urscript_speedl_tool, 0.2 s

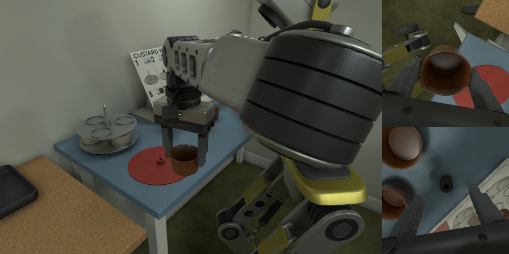R -16 390 938, 0 100 0, -98 0 -21, 66. L -14 301 446, 0 100 0, -90 0 44, 66. Base. Camera 463, 0 46 89, 100 0 0

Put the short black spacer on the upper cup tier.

speedl(in_tool([-0.004, 0.006, 0.045, 0.00, 0.00, 0.00]), a=5) # right
rq_move(102) # right
speedl(in_tool([0.000, 0.000, 0.000, 0.00, 0.00, 0.00]), a=5) # left
rq_move(110) # left
set_base([0.000, 0.000, 0.00])
